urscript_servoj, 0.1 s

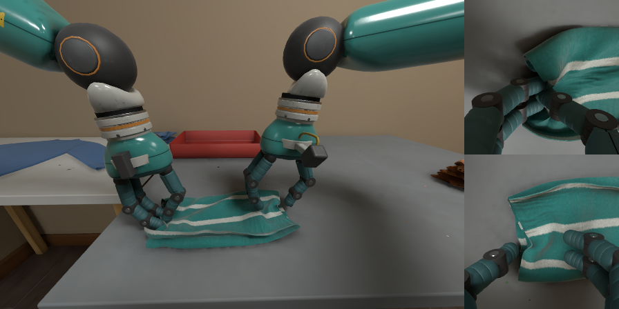R joints 90 52 -76 110 83 -76 -18, 435 -79 833, 0 11 -99, -11 99 11, 45, tips 0 -32 145, 12 29 146, -12 30 146. L joints 105 60 -102 119 -94 55 -5, 408 121 818, 1 -14 -99, 7 -99 14, 0, tips 0 5 145, 12 -3 147, -12 -4 147. Torso joints 441. Base. Head 0 22. Camera 197 0 1018, 93 0 -37, 0 -100 0
servoj([1.5719, 0.9032, -1.3345, 1.9203, 1.4437, -1.3214, -0.3217]) # right
rq_move(165) # right
set_thumb([0.000, -0.032, 0.145]) # right
set_index([0.012, 0.029, 0.146]) # right
set_middle([-0.012, 0.030, 0.146]) # right
servoj([1.8400, 1.0550, -1.7821, 2.0724, -1.6444, 0.9580, -0.0948]) # left
rq_move(255) # left
set_thumb([0.000, 0.005, 0.145]) # left
set_index([0.012, -0.003, 0.147]) # left
set_middle([-0.012, -0.004, 0.147]) # left
set_torso([0.441])
set_base([0.000, 0.000, 0.0000])
set_head([-0.0014, 0.3837])

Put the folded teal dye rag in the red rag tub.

servoj([1.5914, 0.8895, -1.3392, 1.9157, 1.4488, -1.3500, -0.3079]) # right
set_index([0.012, 0.030, 0.146]) # right
servoj([1.8378, 1.0523, -1.7838, 2.0701, -1.6460, 0.9576, -0.0938]) # left
set_thumb([0.000, -0.026, 0.123]) # left
set_index([0.012, 0.023, 0.131]) # left
set_middle([-0.012, 0.021, 0.131]) # left
set_base([0.000, 0.000, -0.0001])
set_head([-0.0014, 0.3859])
